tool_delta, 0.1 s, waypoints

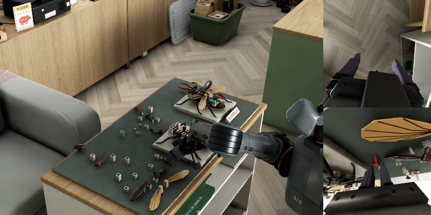R 65 1213 1522, -43 78 45, -69 4 -73, 19. L 196 1404 929, 0 100 0, -55 0 84, 94. Base. Camera 2110, 1 54 84, 100 -2 0

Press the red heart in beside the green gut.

R498499503500505503500 L499501500 B501500500
